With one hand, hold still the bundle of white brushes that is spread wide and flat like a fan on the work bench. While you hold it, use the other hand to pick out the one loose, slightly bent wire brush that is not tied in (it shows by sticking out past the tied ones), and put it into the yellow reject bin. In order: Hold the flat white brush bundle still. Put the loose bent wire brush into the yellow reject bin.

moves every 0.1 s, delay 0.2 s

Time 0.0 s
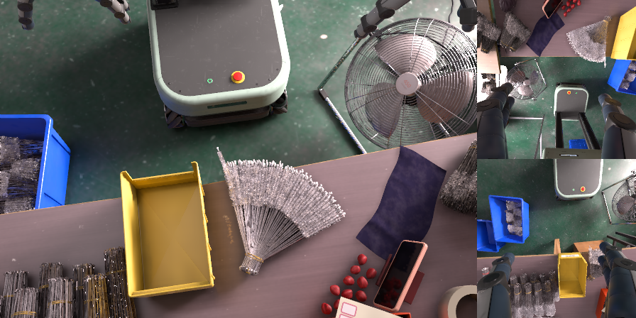C572 R435652361500600500599500514126t500425646i512574647m488574647e435601384 L559638348500600500401500486126t500575645i512426647m488426647e553588370

R500499500 L500499500
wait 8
R501500500t500501500i500499500m500499500 L500500500t500499500i500501500m500501500
R504504499t500512500i500488500m500488500 L498505498t500488500i500512500m500512500
R508509497499500500500 L496511495500501500500t500488500i500512500m500512500
R512514495498500500500t500510499i500490499m500490499 L493518493499501500500t500490500i500511500m500511500
R515517493t500507499i500490499m500490499 L491523491499502500500t500493500i500511500m500511500
R519521491497501500500t500506500i500489500m500489500 L490528489499502500500t500494500i500511500m500511500
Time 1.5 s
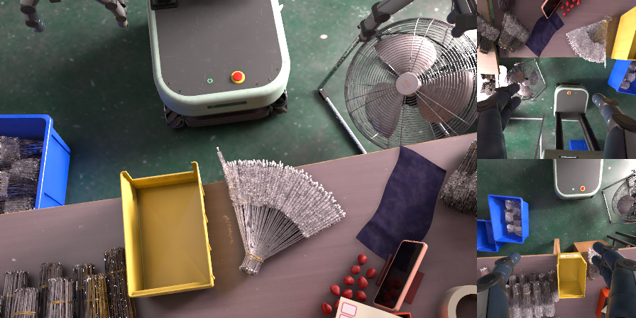C572 R437655360500600499599500514107t500437646i512561647m488561647e437604383 L558641347500600500401500487108t500563646i512439647m488439647e552590369

R522524490t500506500i500488500m500488500 L488532486499502499500t500494500i500511500m500511500
R525528489497501499500t500506500i500488498m500488498 L487536484498502499500t500494500i500511500m500511500
R527530488497501499500t500507500i500488494m500488494 L485539484498503499500t500493500i500511500m500511500
R528531488496501499500t500508500i500487488m500487488 L485541484498503500500t500492500i500511500m500511500
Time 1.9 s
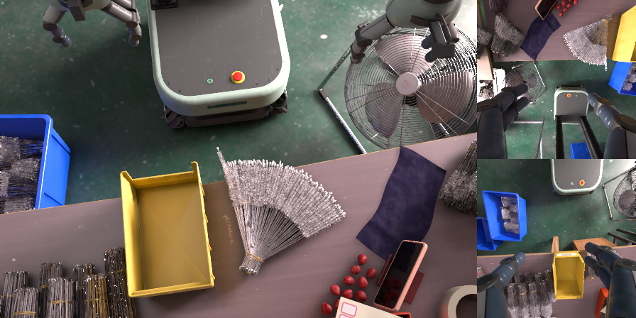C572 R444663356500600496599501513085t500445646i512547646m488547646e443610382 L554652342501600498401501489087t500555646i512452647m488452647e548600366

R528531488496501500500t500509499i500488487m500488487 L485541483498503500500t500491500i500512500m500512500
R528532488496500500500t500509495i500489490m500489490 L485541483498503500500t500491500i500512500m500512500
R527532487496500499500t500509491i500490495m500490495 L485541483498503499500t500491500i500505500m500505500
R527532487496500499500t500510488i500491498m500491498 L484541483498503499500t500491500i500505500m500505500
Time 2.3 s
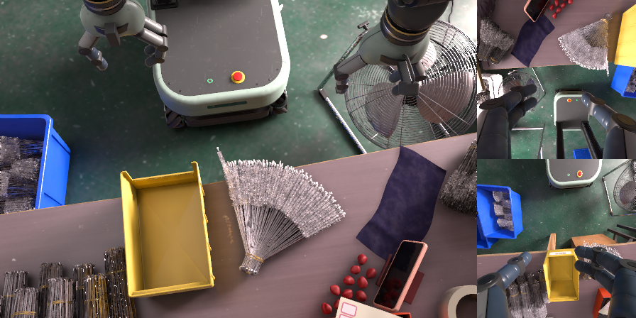C572 R454674352500600492599501512058t500455644i512530632m488530632e451620381 L549667336501600496400501493063t500545646i512466647m488466647e544612362

R527532487496501499500t500512489i500495500m500495500 L485541482498502499500t500489500
R527533487496501499500t500510493i500495500m500495500 L485541482498502500500t500498499i500504499m500504499
R527533487496501499500t500507496i500495500m500495500 L485541483498503500500t500490498i500510498m500510498
R526533487496501499500t500505499 L485541483498503500500t500496499i500503499m500503499
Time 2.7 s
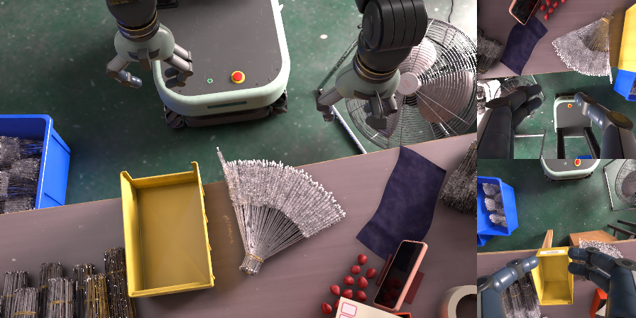C572 R464686347501599488599501511035t500470631i512522631m488522631e458629379 L543682330502600495400502496047t500535646i512470647m488470647e539625358

R526533486496501500500t500505500 L485541483498503499500t500488498i500507499m500507499
R525533486496500500500t500504500 L485541483498503499500t500500501i500496501m500496501
R525534486496500499500t500508497i500496498m500496498 L484541483498503499500i500495501m500495501
R524534486496500499500t500503500i500499500m500499500 L485541483498503500500
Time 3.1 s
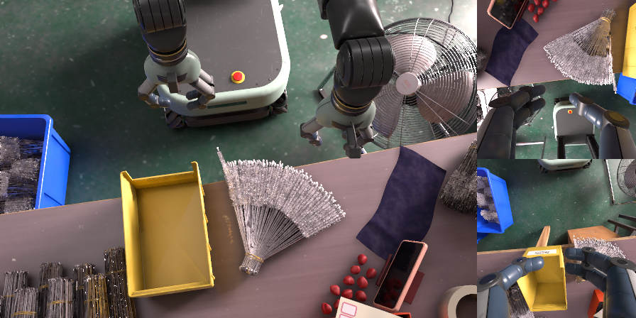C572 R473698342501599483599501510025t500476629i512518630m488518630e466639376 L538697323502600493400502499033t500526644i512476646m488476646e534637353

R524534485496501499500t500505499i500496499m500496499 L484541483498502500500
R522534484496501499500t500501501i500502501m500502501 L485540483498502499500
R521533484t500501501i500502501m500502501 L485539484498502499500
R518531486497500499500 L487536485498503499500
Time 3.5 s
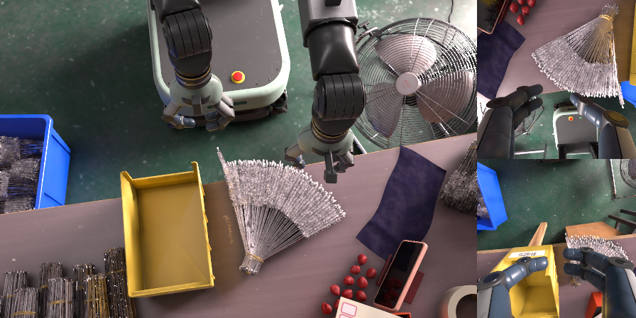C572 R481711336501598479600501510017t500481628i512516630m488516630e472650373 L533712317503600491400503502042t500530646i512471647m488471647e530650348

R516528487497500499500 L488532486
R513524489 L490527488498502500500
R511520490498500500500 L491523491
R508515492498500500500 L493517493499501500500
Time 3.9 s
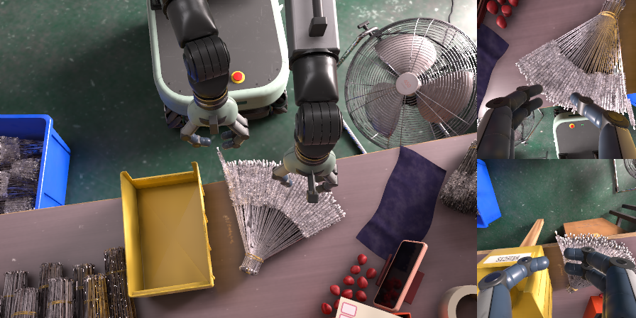C572 R487721331502597476600500509020t500481629i512518631m488518631e477659369 L528724312503599489400504505042t500530646i512471647m488471647e526660344

R506511494 L494513495499501500500
R503506497 L497507497
hold
hold
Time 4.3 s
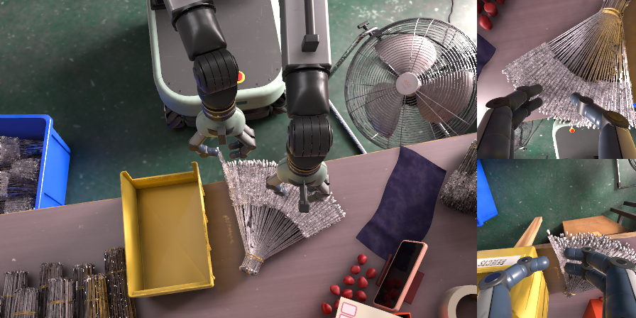C572 R490726329502597475600500509020t500481629i512518631m488518631e479663368 L526729310503599488400504506042t500530646i512471647m488471647e524665342

hold
R500499500 L500499500
hold
hold
R500498500 L500498500
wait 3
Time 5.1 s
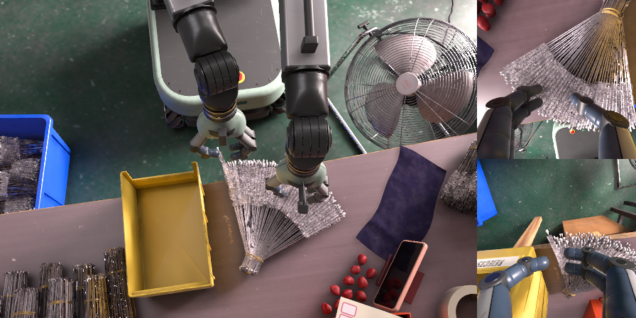C572 R490726329502597474600500509020t500481629i512518631m488518631e479663367 L526729310503599487400504506042t500530646i512471647m488471647e524665342

L499500500
L498504499
L498508498
L498510498
L499510499
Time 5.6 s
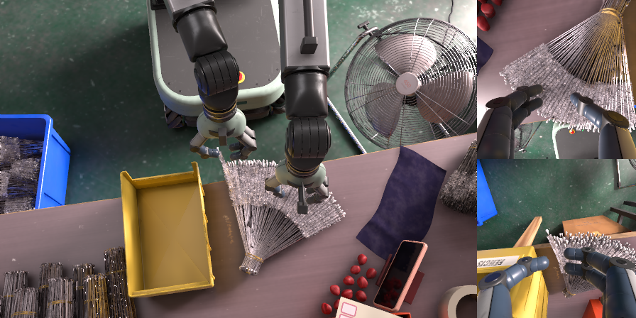C572 R490726329502597474600500509020t500481629i512518631m488518631e479663367 L526731309503599487400504506042t500530646i512471647m488471647e524666342

L500509500
Lt500501500
hold
hold
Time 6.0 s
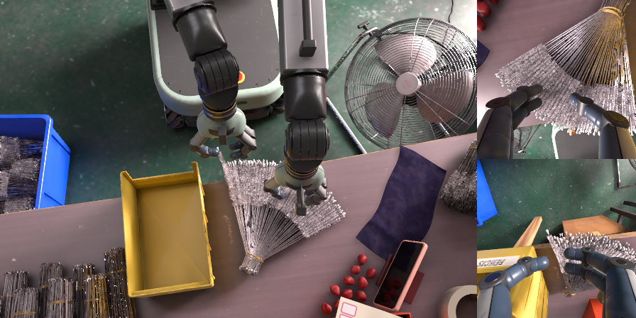C572 R490726329502597474600500509020t500481629i512518631m488518631e479663367 L526731309503599487400504506042t500530645i512471647m488471646e524667341

L500508500t500501501m500501501
R500501499
R500506497500501500500
R500513495
R499519493 L500507500t500502501
R499521492 L500506500
R499519493500501500500 Lm500501501
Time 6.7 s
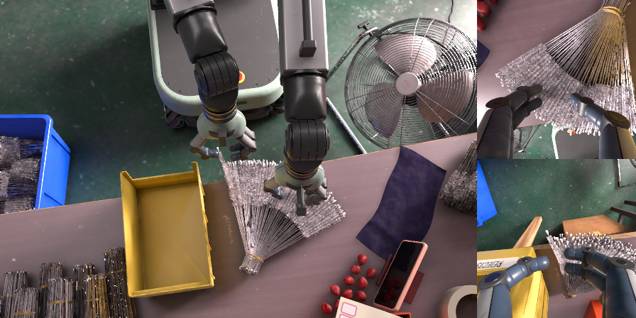C572 R490729328502597474600500508020t500481629i512518631m488518631e480666366 L526731309503599487400504506042t500530645i512471647m488471646e524667341

R499515494 L500505500
R500509497
R500504498 Lt500502501
hold
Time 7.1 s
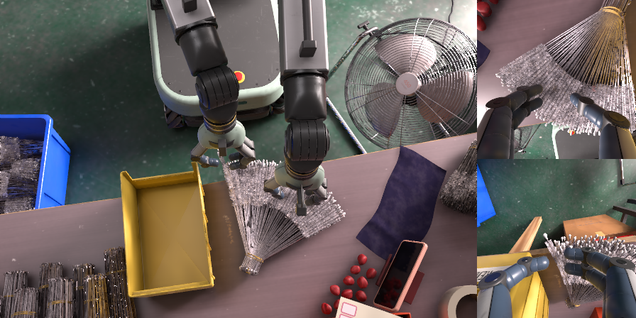C572 R489735326502597474600500507020t500481629i512518631m488518631e480671364 L526731309503599488400504506042t500530645i512471647m488471646e524667341

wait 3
Lt500502502
R500501499 Lm500500501
Lt500502501
hold
hold
Rt500505500i500496500m500495500
hold
Rt500505500i500496501m500495500 Lt500503500
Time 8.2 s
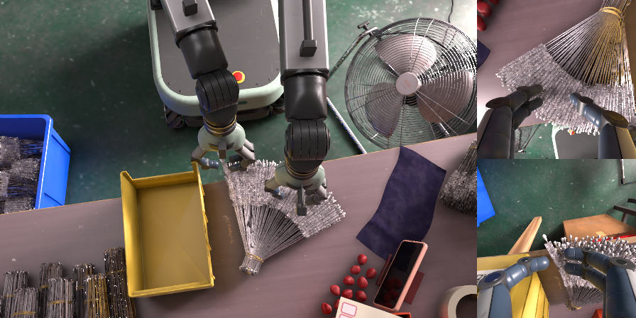C572 R490736326502597474600500508019t500481629i512518630m488518631e480671364 L526731309503599487400504506042t500530646i512471647m488471647e524667341

Rt500503500i500496501m500495500
Rt500503500i500496501m500495500 Lm500499500
Rt500503500i500495500m500495500 Lm500499500
Rt500504500i500495500m500495500
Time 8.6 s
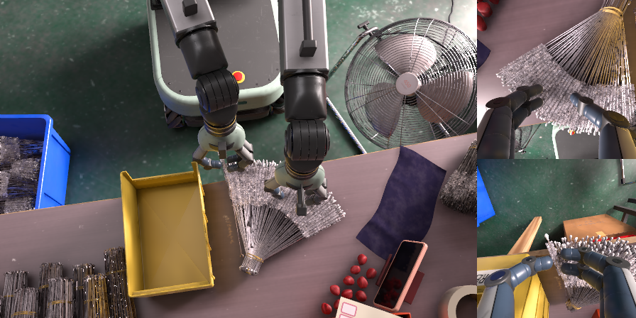C572 R490736326502597474600500507008t500487630i512512630m488511631e480671364 L526731309503599487400504506042t500530645i512471647m488472647e524667341

Rt500500499i500499500m500499499
Rt500501498i500499499m500498498
Rt500503497i500498498m500497497
Rt500505497i500497498
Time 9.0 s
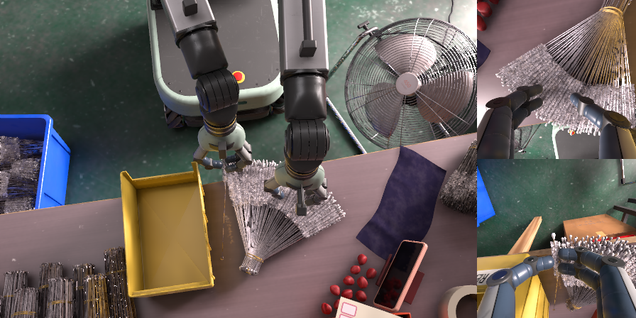C572 R490736326502597474600500507005t500488630i512510631m488509631e480671364 L526731309503599487400504506042t500530645i512471647m488471646e524667341

Rm500496498
Ri500496499
hold
Lt500503501
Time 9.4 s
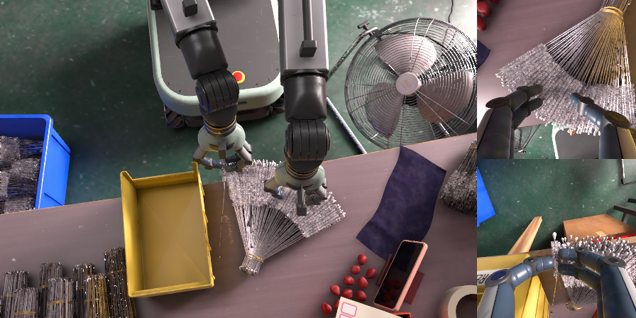C572 R489736326502597474600500507003t500489629i512510630m488508630e480671364 L526731309503599487400504506042t500530645i512471647m488471646e524667341

hold
hold
R501494500499500499500
R501488500499500497500
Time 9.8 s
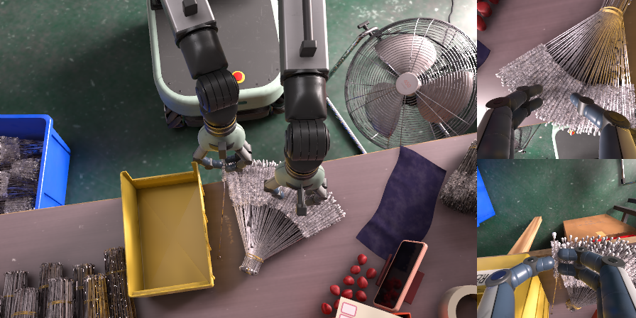C572 R490736326502597474600500507003t500489629i512510630m488508630e480671364 L526731309503599487400504506042t500530645i512471647m488471646e524667341

R503479500498501496500 Lm500499501
R504473500497501495500
R507465500497501493500 Lt500503502
R507458500496502492500
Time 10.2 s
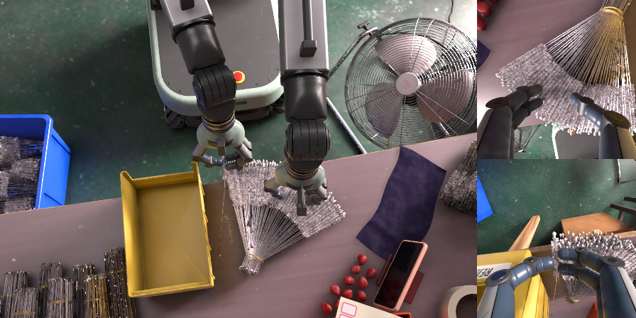C572 R490730326505596472600496507003t500489629i512510631m488508630e478667366 L526731309503599487400504506042t500530645i512471647m488471646e524667341

R503450496497503489500
R497447492497505488500 Lt500503501m500499500
R482451484500508486500
R468459479503510485500
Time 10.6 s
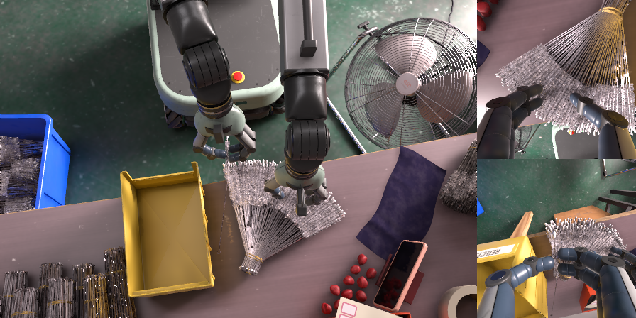C572 R492714325516593468599485504003t500489629i512510631m488508630e474654368 L526731309502599487400503506042t500530646i512471647m488471647e524667341

R458472475506511485500
R455482476507511487500t500504498i500495497 Lt500504500
R457492478507510489500
R462497480507509490500
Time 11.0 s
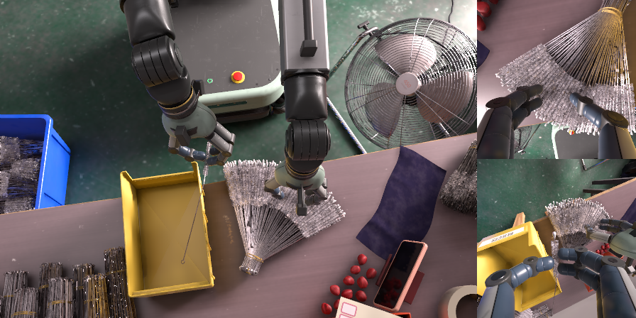C572 R480702317528591470594468490003t500489629i512509631m488508630e458646360 L526731309502599487400503506042t500530646i512471647m488471647e524667341

R470501484507507492500
R477503487506506494500
R487502492
R494501496
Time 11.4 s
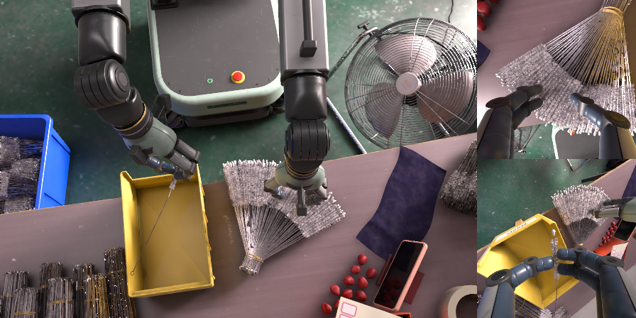C572 R468702311535590474589460478002t500489629i512508630m488508630e445646352 L526731309503599487400504506042t500530645i512471647m488471646e524667341

L500506500t500504501
hold
R500500500
R500502500501500500500 Lt500504502
R501509498503498500500 Lm500498501
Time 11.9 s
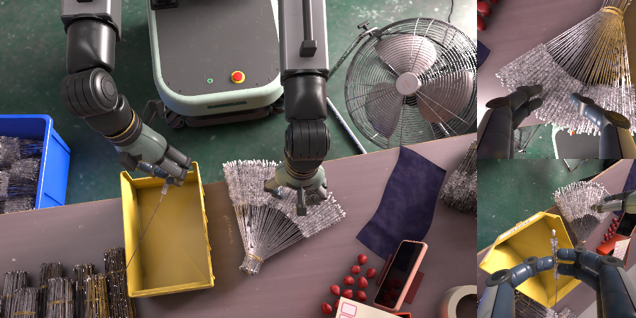C572 R467702310535590475588459477002t500489629i512508630m488508630e444647351 L526731309503599487400504506042t500530645i512471647m488471646e524667341

R501519496506496500500
R501530493509494500500
R500539492512494500500 L500506500t500504501
R498546490514495500500
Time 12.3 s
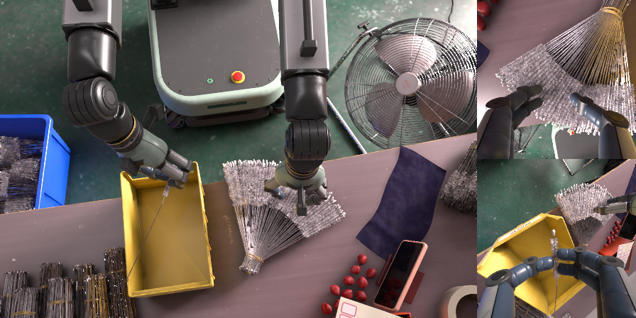C572 R467708310536591482589460478003t500489629i512508630m488508630e444651346 L526731309502599487400503506042t500530646i512471647m488471647e524667341

R497549490515497499500
R497545491512498500500
R497539495507499500500
R498529498
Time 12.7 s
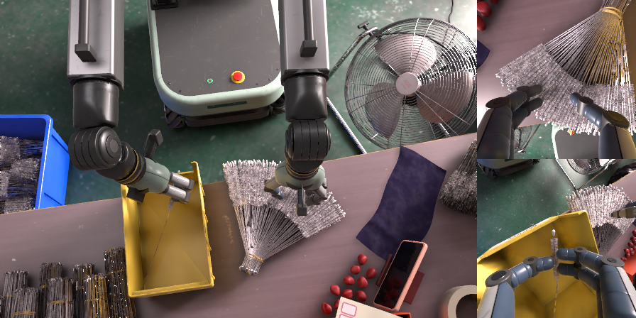C572 R466724307537593499590464476003t500489629i512508630m488508630e442664332 L526731309502599487400503506042t500530646i512471647m488471647e524667341

R498521499
R499512500
hold
hold
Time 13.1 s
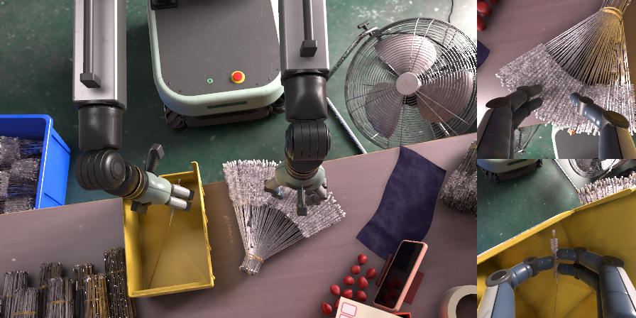C572 R465733306537593501590464475003t500488629i512508630m488508630e442671330 L526731309502599487400503506042t500530646i512471647m488471647e524667341

hold
Rt500503499i500498499m500497499 Lt500505501
Rt500501500i500499500m500499500
Rt500499500i500501500m500501500
Rt500496500i500503500m500503500
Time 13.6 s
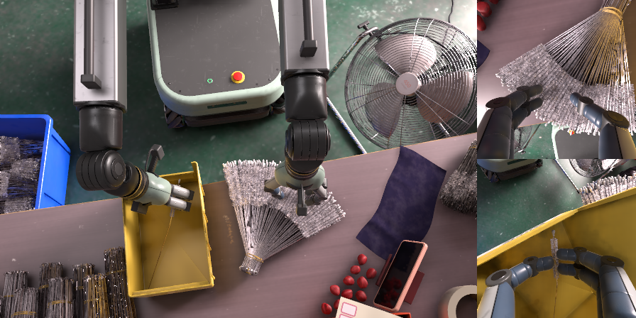C572 R465733307537593501590464475003t500488629i512508630m488508630e442672330 L526731309502599487400503506042t500530646i512471647m488471647e524667341

Rt500495500i500505500m500505500 Lm500498501
Rt500497500i500505500m500505500
Ri500504500m500504500
hold
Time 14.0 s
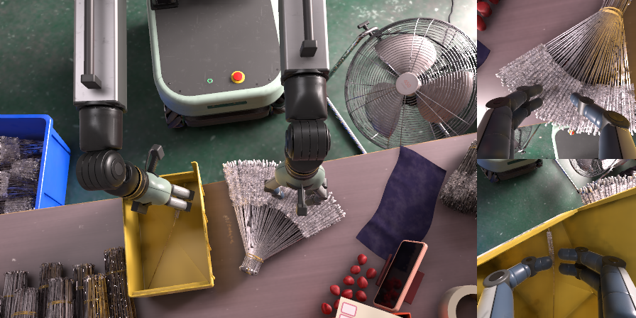C572 R465733307537593501590464475010t500485629i512512630m488512631e442672330 L526731309502599487400503506042t500530646i512471647m488471647e524667341

R500498499 L499505500
R500492499 L499500500
R500483499 L499494500
R500472500 L500485500t500504500
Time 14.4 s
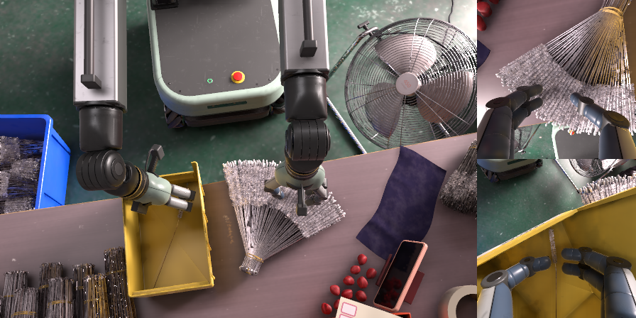C572 R465733306537593501590464475013t500484629i512515630m488515631e442671330 L526731309503599488400503506042t500530646i512471647m488471647e524667341

R501463500 L500476500t500500499m500499500
R501454501 L500468501t500497499m500501499
R501447501 L500464501t500496500
R500443501 L500461501t500497500
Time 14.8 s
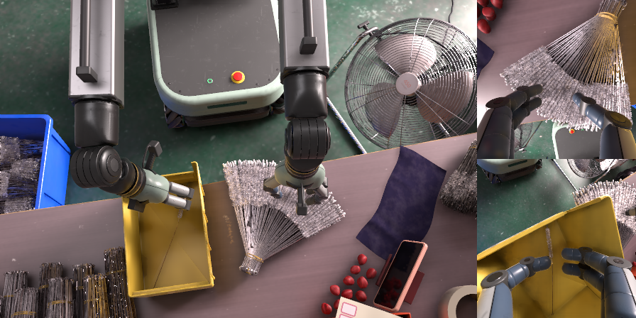C572 R465723306537593501590465475014t500484629i512515630m488515631e442661331 L526726309503599487400504506046t500533646i512471647m488470647e524661342

R500442500 L500460500
R500445500 L500462500
R500451500 L500467500
R500460501 L500472500
